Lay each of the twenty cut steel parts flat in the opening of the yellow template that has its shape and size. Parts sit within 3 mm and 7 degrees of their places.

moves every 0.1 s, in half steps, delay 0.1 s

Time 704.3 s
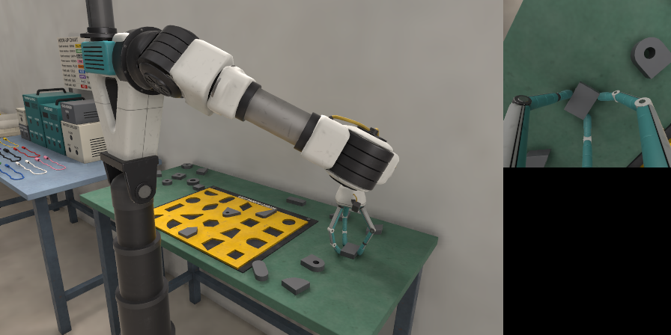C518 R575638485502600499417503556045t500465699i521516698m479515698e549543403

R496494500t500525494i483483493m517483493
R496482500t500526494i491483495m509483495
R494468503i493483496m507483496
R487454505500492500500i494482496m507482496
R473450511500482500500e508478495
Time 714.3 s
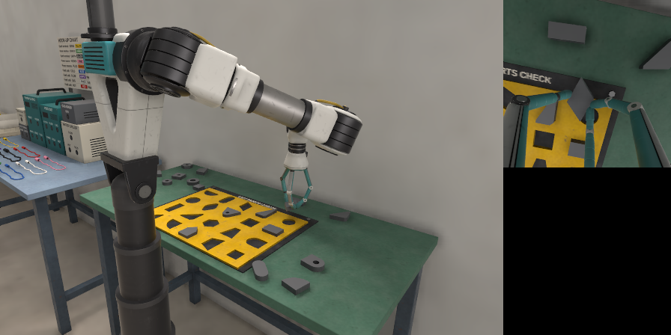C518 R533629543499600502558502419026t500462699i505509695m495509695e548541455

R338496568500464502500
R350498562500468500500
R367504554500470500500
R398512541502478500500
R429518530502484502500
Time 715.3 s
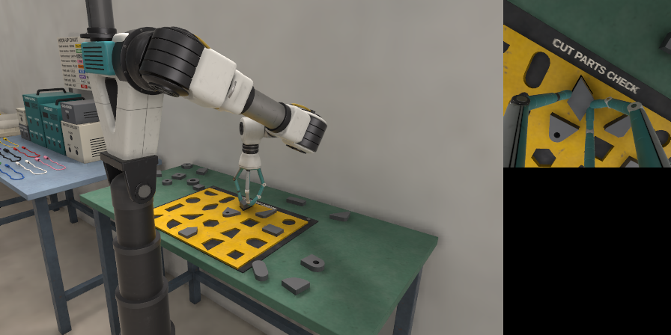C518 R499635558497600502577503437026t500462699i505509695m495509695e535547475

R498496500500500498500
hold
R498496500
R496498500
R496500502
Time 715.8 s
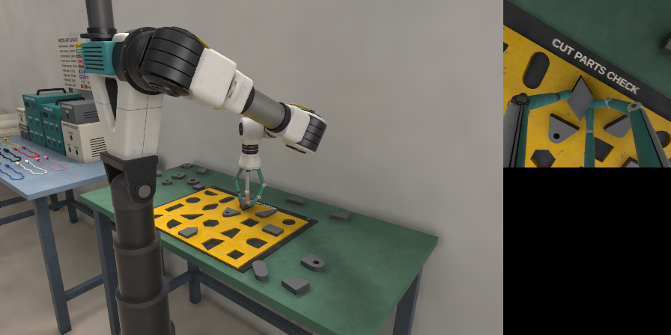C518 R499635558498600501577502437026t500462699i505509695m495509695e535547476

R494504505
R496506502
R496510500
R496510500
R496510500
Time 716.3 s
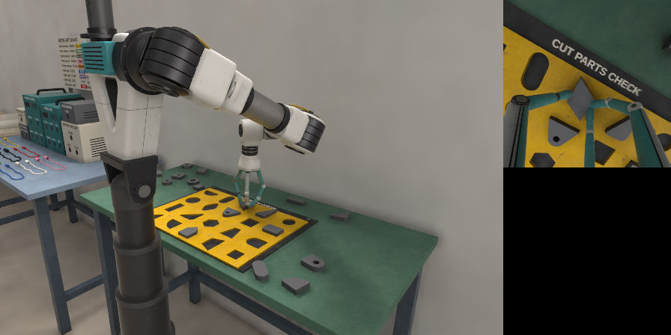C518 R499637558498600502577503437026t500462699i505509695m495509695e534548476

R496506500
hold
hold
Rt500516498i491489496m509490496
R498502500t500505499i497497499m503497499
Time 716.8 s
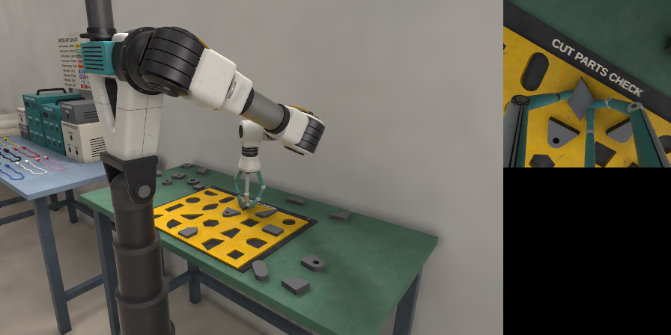C518 R499637558497600502577503437027t500463698i505510696m495510696e534548476

R498496500t500499500i501500500m499500500
R498486500t500498500i501500500m499500500
R496474500t500498500i502500499m498500499
R498464498t500498500i502500500
R512462495498502498500t500494500i509503501m491503501
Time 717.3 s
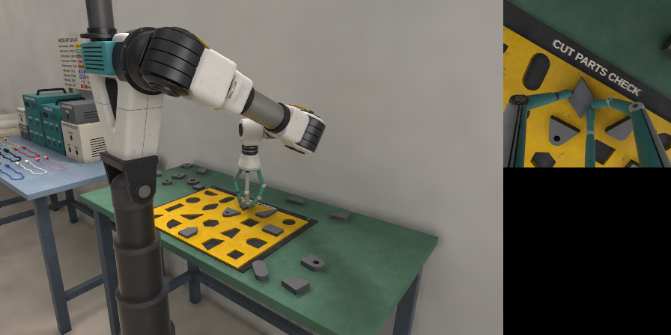C518 R499633558498600502577503437032t500459698i507511696m492511695e535546476

R529464493498506498500t500489501i522509503m478509503
R563470487498512498500t500485501i529512503m471512504
R596478480500518498500i524509502m476509502
R628486472500524500500t500496500
R649492466500528500500t500501500i506502500
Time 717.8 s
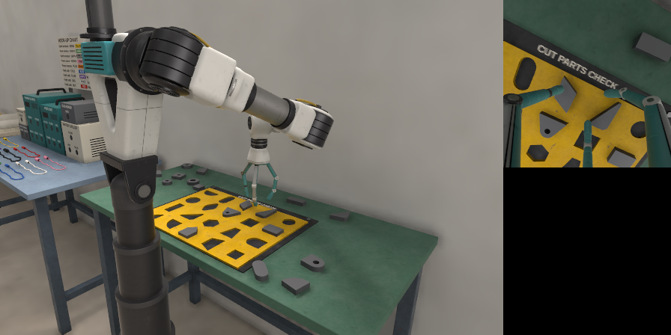C518 R513629555499600501571502430085t500444700i539523699m461523699e541542470

R661496465498530500500t500503500m498501500
R667496464498532498500t500504500
R667498464500532498500t500505500
R669498464500532498500t500505500
R669500464500532498500t500504500
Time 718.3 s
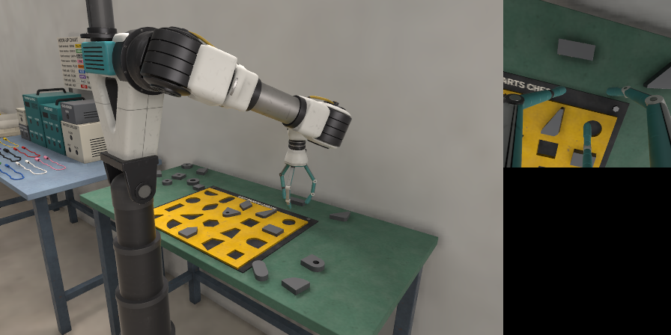C518 R551629548499600500552501415083t500451700i541524699m459524699e547539460

R665504464500532498500
R653510468500530498500
R636514469500526498500
R602516477500520498500
R571514482500514496500
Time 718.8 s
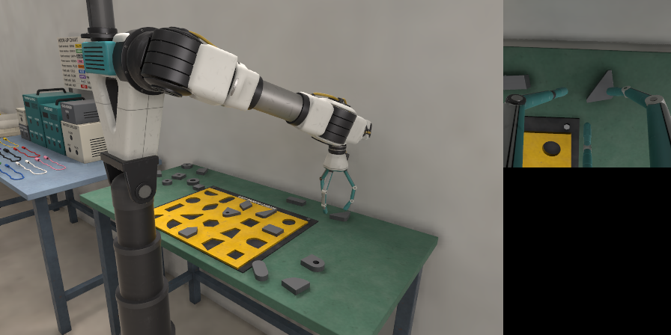C518 R580632542499600500535500406082t500452700i541524699m459524699e548537461

R535510490
R514504497
hold
hold
hold
R500516498500502500500t500503500i498498500m502498500
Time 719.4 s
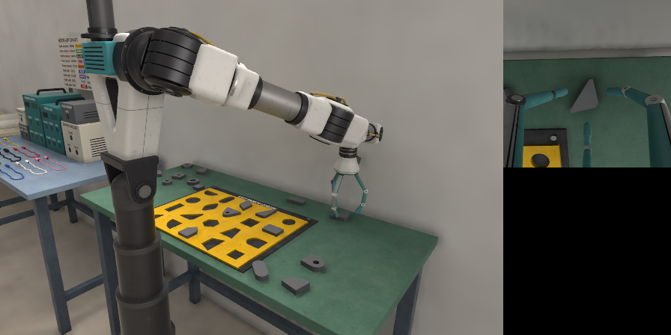C518 R584633541500600500533500406082t500452700i541524699m459524699e547537462

R502534498500504500500t500508500i493495500m507495500
R500534498t500512500i490494500m510494500
Rt500512500i490494500m510494500
Rt500512500i490494500m510494500
Rt500512500i490494500m510494500
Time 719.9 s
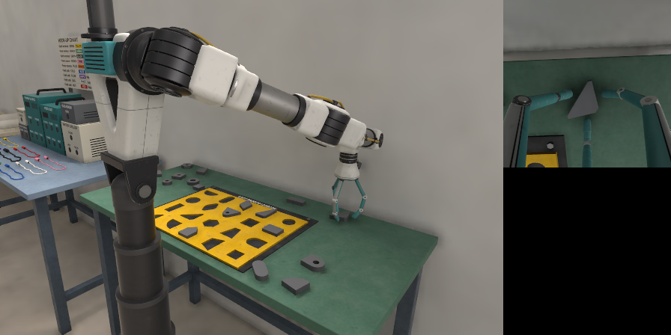C518 R584638541500600500531500405056t500466700i530517699m470517699e546539464

Rt500505500i490495500m509495500
Rt500509497i489494497m511494497
Rt500521493i476486491m525486491
R498494498500502500500t500533488i463479483m539478482
R498482498t500534487i462477481m540476480
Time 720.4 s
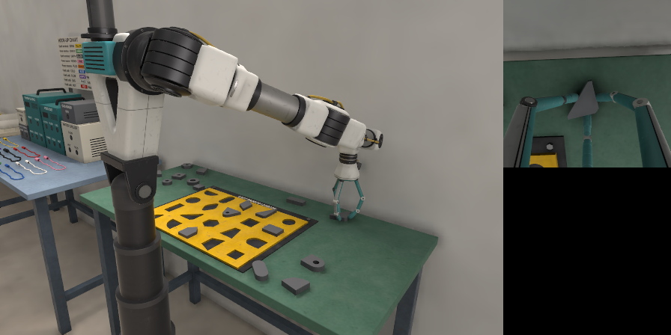C518 R584638541500600500531500405035t500476698i520512698m479513699e546539464

R494468499i462476481m539475480
R482456500t500528490i467478484m534476483
R466452500t500531489i463476482m538474481
R436454499500502500500
R403462498500504500500i462476481m538474480
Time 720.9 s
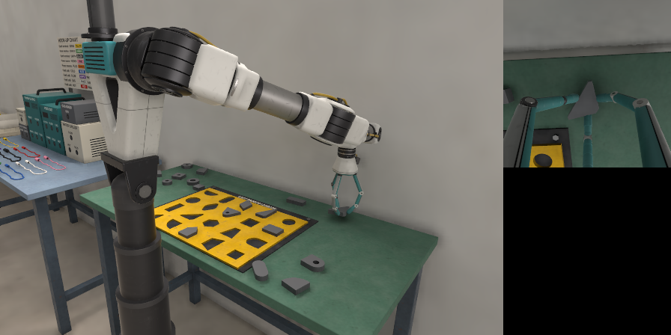C518 R578631541500600500530500405034t500477698i520513698m480513699e549537459

R371474496500506500500i463476481
R349484496500506500500e504520463
R337492495498508502500
R333494496498508502500
R331496496498508502500
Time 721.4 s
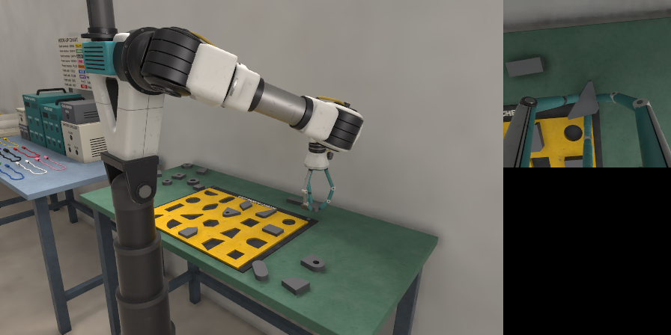C518 R551629540500600500526500403034t500477698i520513698m480513699e550540452

R331496496500506500500
R331496496500506500500i463475481m538473480
R333496496500508502500
R333496496500508502500
R333496496498508502500
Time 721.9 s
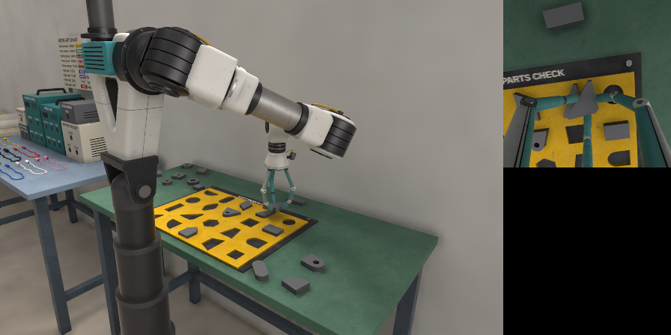C518 R513629539500600500520500402034t500477698i520512698m480513699e546545456

R333496496498508500500
R333496496498508500500
R333496496500506500500
R333496496500506502500
R333496496500506502500i463475481m538472480
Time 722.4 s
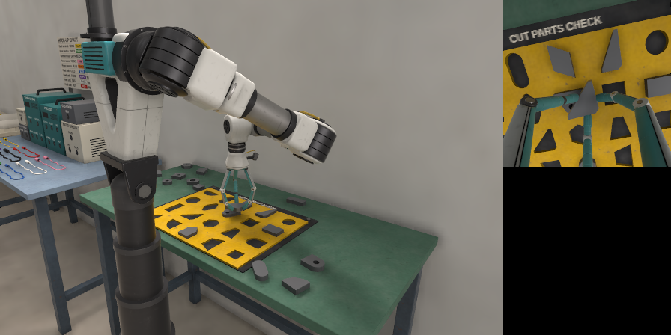C518 R483629538500600500516500401034t500477698i520512698m480513699e536552468

R335496496500508502500
R345500496500508500500
R363504499500506500500
R395512497500504500500
R427518498
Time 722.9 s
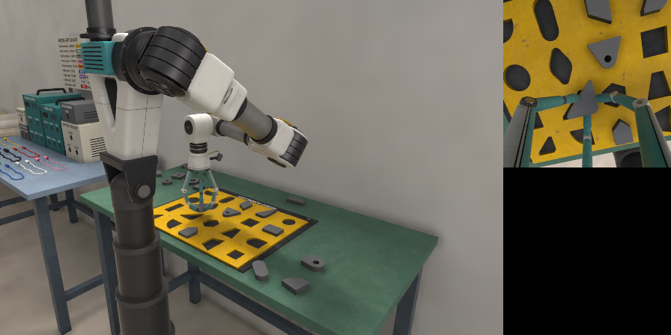C518 R453630537500600500511500401034t500476698i519512698m479513699e521559481

R460522498i464474481
R482524498
R494518499
hold
hold
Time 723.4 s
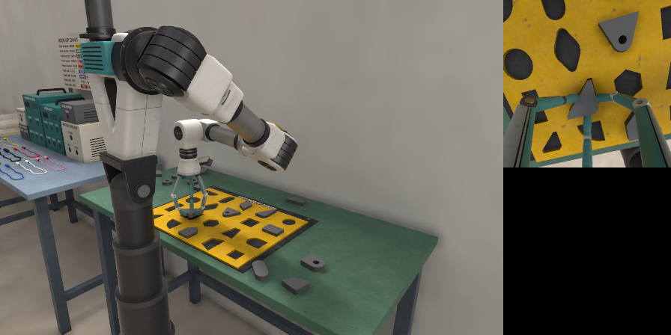C518 R448634537500600500510500401034t500476698i520512698m479513699e518561482

Rm537471480
hold
R496496500
R496498500
R498500500
R498504500
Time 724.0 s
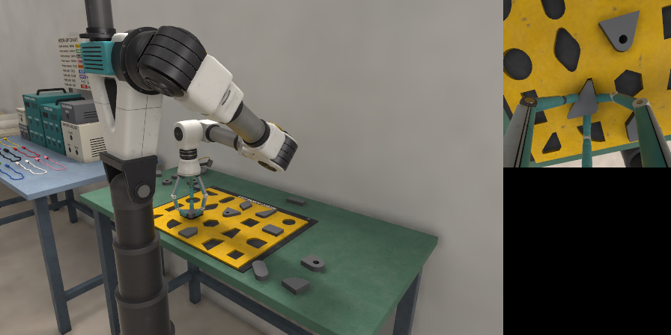C518 R448635537500600500511500401034t500476698i519512698m479512699e518561482

R498508500
R498510500
R498512500
R498510500
R498506500i465473481m538472479
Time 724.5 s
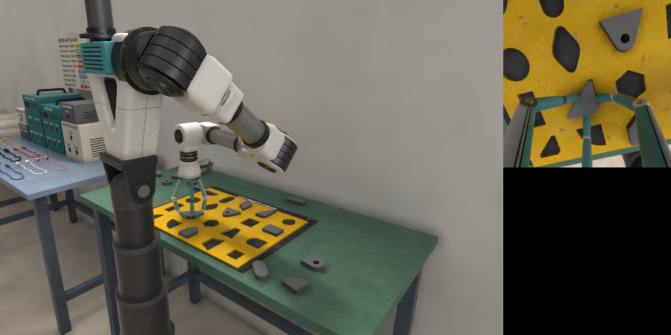C518 R448637537499600500511500401034t500476698i519512698m479512698e517562481

hold
R498498500t500533488i464473481m539471479
Ri463473480
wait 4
R498496500t500529490i468477484m534475483
Rt500512497i486490495m515489495
R498488500t500499500i500500501m500500501
R496480500t500499500i501501500m499501500
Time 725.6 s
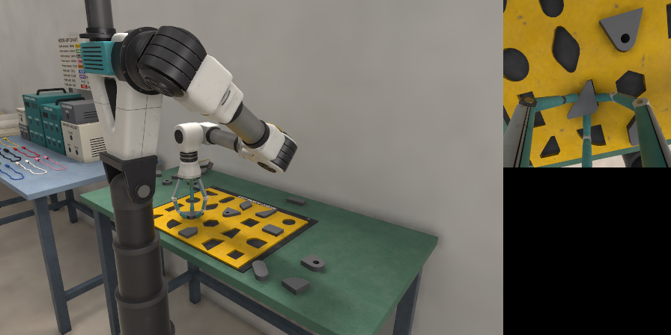C518 R448636537500600500511500401036t500474698i520512698m478512699e518562481

R496470500t500499500i501501500m499501500
R498464500t500499500i501500499m499500499
R509468505t500494500i506503500m494503500
R525472509502504498500t500488501i511506501m489506501
R554480520502512500500t500484501i515509501m486509501
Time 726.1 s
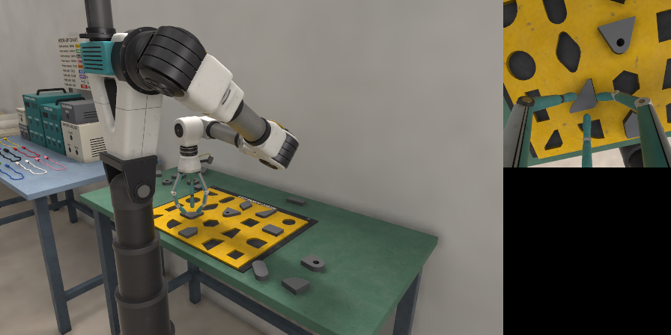C518 R450630538500600500510500401051t500467699i527515699m472516699e519559482

R582484530502518500500t500487501i513508501m488507501
R611490540500524500500
R630494549500528500500m497502500
R638498554500530500500
R643498555502530500500
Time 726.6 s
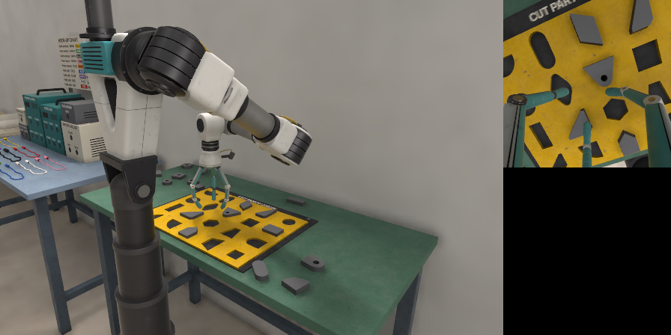C518 R475629547500600501491500400079t500454700i539523700m460523700e528555477

R645498555502530498500
R644498553502530498500
R644498553502532498500
R644496553502532498500
R645496555502532498500
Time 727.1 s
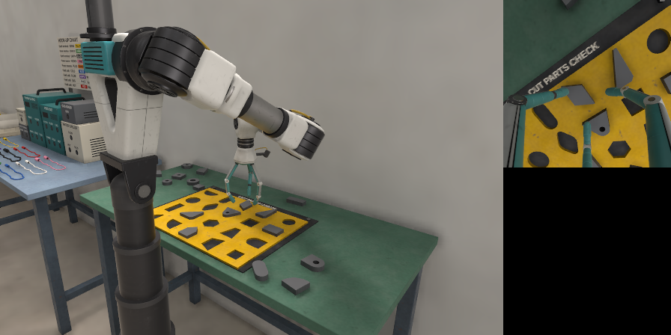C518 R502629558500600501472501404079t500454700i539523700m460523700e534549474

R644498553502532498500
R644502553502530498500
R640506553502530498500
R630512549502528498500
R615516544504526498500
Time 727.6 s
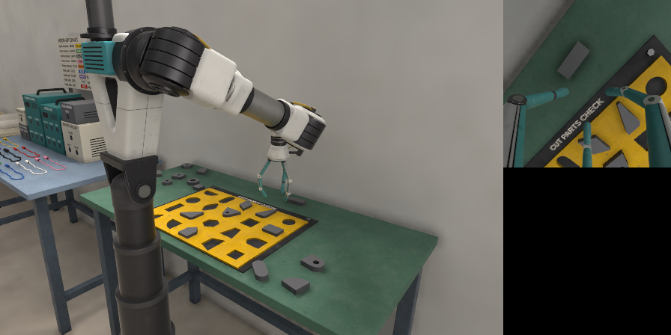C518 R532630569500600501451501413079t500454700i539523700m460523700e533544480

R588520533502520498500
R561518522502514498500
R532512513
hold
hold
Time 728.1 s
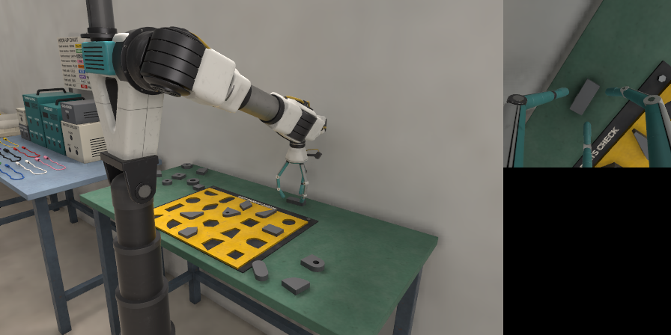C518 R545633574501600501443502418079t500454700i539523700m460523700e529541486

hold
hold
hold
R496516498t500506500i495497500m505497500
R496532498t500511500i490494500m510494500
R496532496t500512500i490494500m510494500
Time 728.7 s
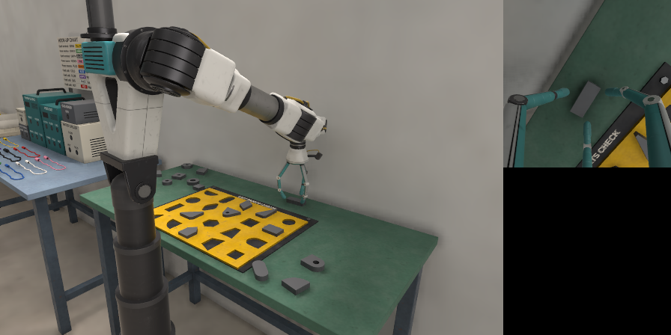C518 R545637574501600502443502418062t500462700i533519700m467519700e529542487

R496518498t500512500i490494500m511494500
Rt500512500i489494500m511494500
Rt500512500i489494500m511493500
Rt500512500i489494500m511493500
Rt500504499i497497499m503497499
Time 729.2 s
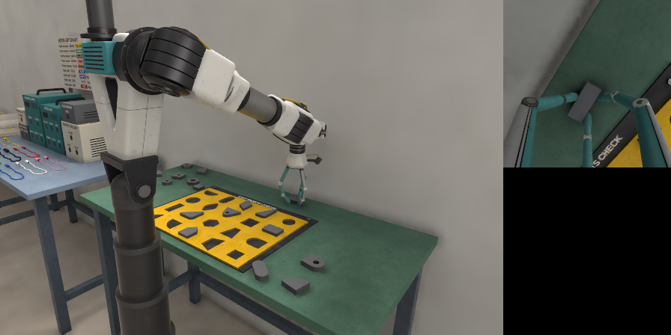C518 R545638574501600502443502418036t500474701i520514700m480513701e528543487

Rt500511496i492492496m510492495
Rt500518493i485486492m517487492
Rt500521493i483485492m518485492
R498494500t500521493i487485494m511485494
R498482500t500519494i492485496m506485496
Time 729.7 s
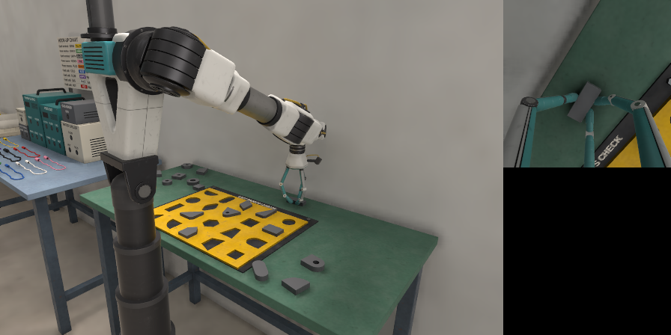C518 R545639574501600502443502418025t500475699i511512697m490512697e528543487

R496466500i494485496m505484496
R484454498500496500500i488488494m512488494
R465450494500488500500
R430456487500476500500e519508472
R396460485500464500500i493488496m507488496
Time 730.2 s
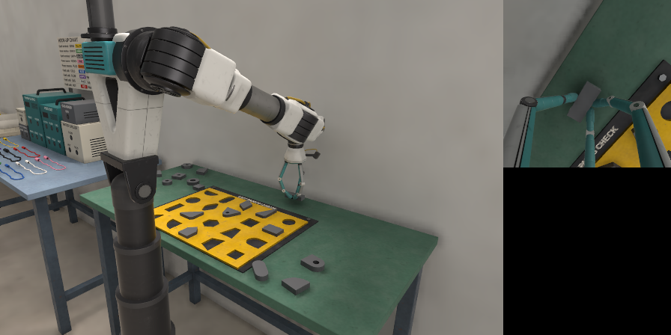C518 R541631573501600502448502415022t500474699i508511696m493511696e531542484

R363474478500452500500
R343482477500442500500
R330492472500438500500i494487496m505487496
R324496472498436500500
R322498473498436500500i495486497m505486496
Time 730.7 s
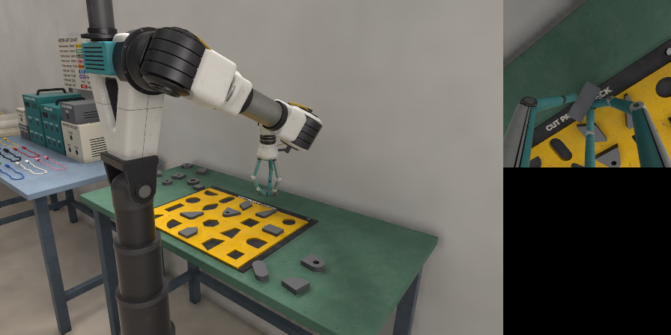C518 R510628568501600503485503401022t500474699i508511696m493511696e532546480

R322496473498434502500
R322496473498434502500
R322496473500434502500m504485496
R322498473500436500500e444520540
R324498472500436500500t500521494i496485496
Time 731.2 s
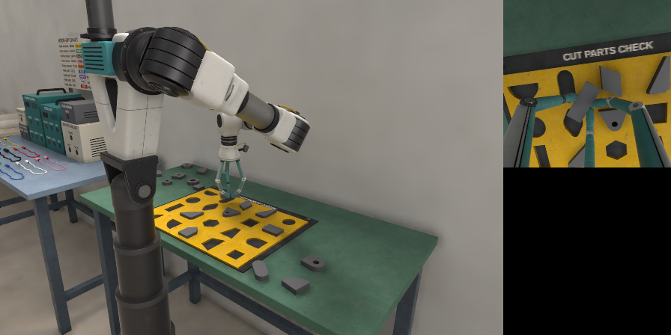C518 R473629563500600503531503405022t500473699i507511696m492511696e523550487

R324496472498436502500t500520494i492489495m509489495
R326496474498436502500
R336500475500440502500
R355504477500448500500
R389512482500460500500
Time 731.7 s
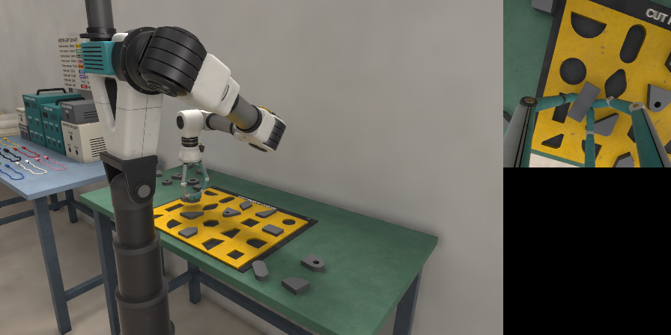C518 R439629557498600502569502427022t500474699i507511696m493511695e507552498

R424520488500472500500
R459526494i494488496m507488496
R481528496
R492518497500498502500
hold
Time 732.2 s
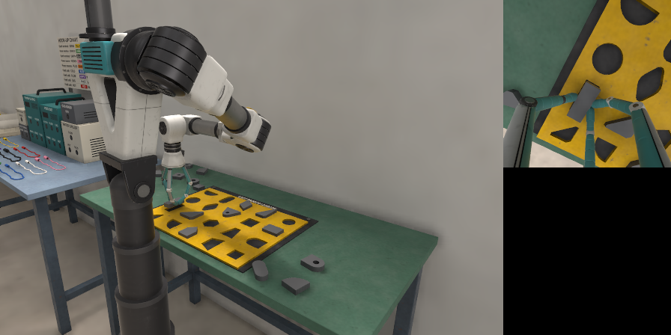C518 R429634556498600501577502437022t500474699i507511696m493511695e501554500

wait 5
R500498498t500520494i494487496m507487496
hold
hold
hold
hold
R500498498
R502502498
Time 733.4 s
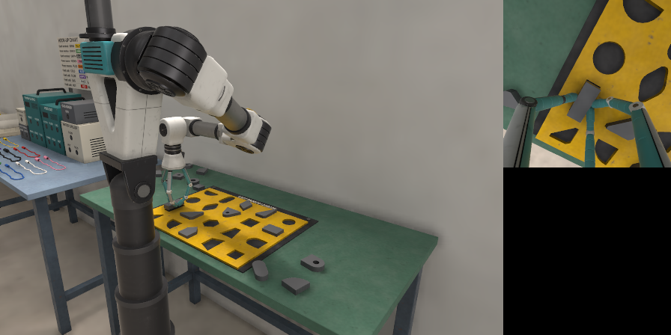C518 R430635556498600501577503437022t500474699i507511696m494511696e501554500

R500506498i495487496m506486496
R500510500
R498512500
R498512500
R498508498i493489496m508488496
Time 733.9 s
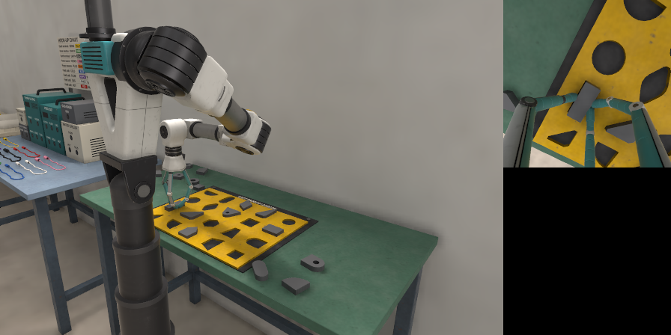C518 R430637556497600502577503437022t500474699i507511696m493511696e501555499

R498508498500498498500
R498496498500500498500
hold
hold
hold
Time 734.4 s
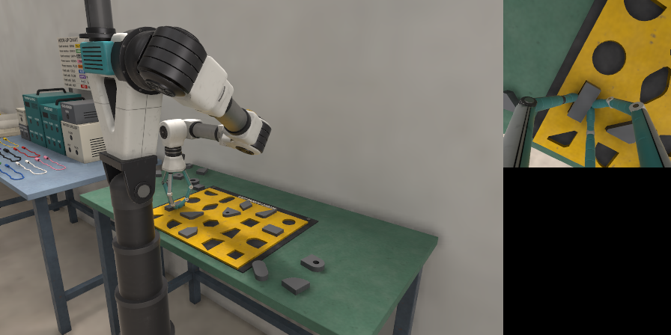C518 R430637556498600502577503436022t500474699i506512696m494512696e501555499

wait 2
R498498498500498500500t500511498i496493498m504493498
R498496498t500501500i500499500m500499500
R498488498t500499500i501500500m499500500
R498476500t500499500i502501500m499501500
R498442500498500498500t500499500i502501500m498501500
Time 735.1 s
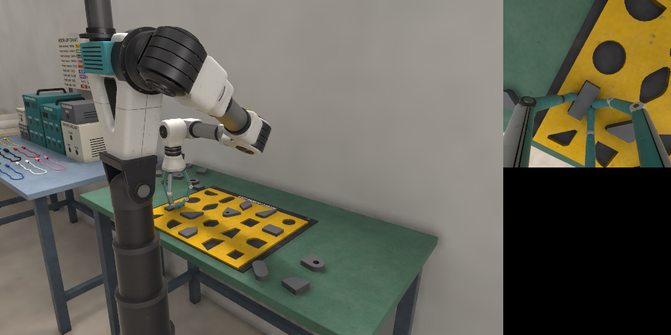C518 R430635555498600502578503437025t500472699i508512696m493512696e501554499

R498416500495500494500t500498500i503501500m497501500
R498424500t500492500i514505502m485505502
Rt500486500i521507503m478507503
Ri521506503m479506503
Rt500494500m487503501
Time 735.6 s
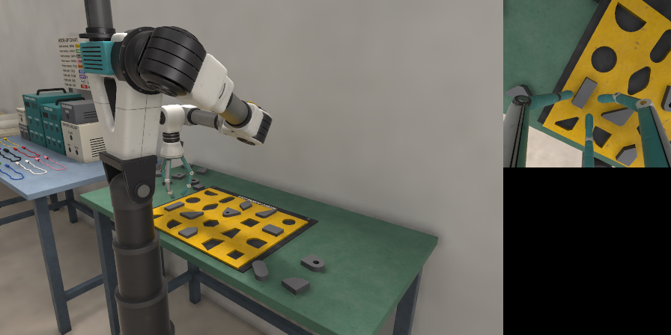C518 R430624556500600500578500437060t500459699i528519699m471519699e502548503

Rt500501500i506501500
Ri503500500
Rm499500500 B499502500
B496509502
B491519504
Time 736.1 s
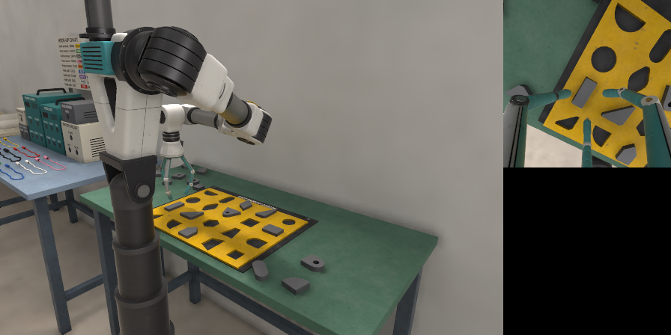C518 R428624556500600500578500437067t500460699i535520699m466520699e500548504

B486529505
B482537507
B479545509
B476550510
B473554511
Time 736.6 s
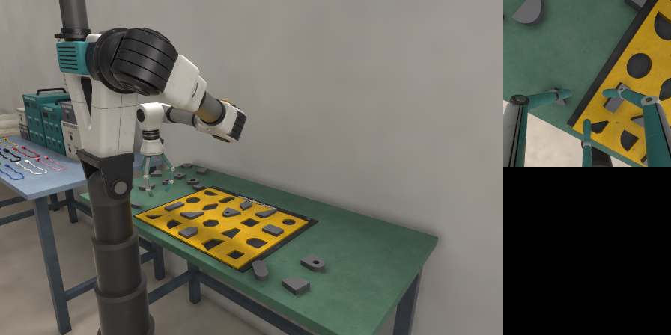C518 R403624564500600500580500440067t500460699i535520699m466520699e475548514

B471557512
B470559512
B471559511
B472557511
B473554511
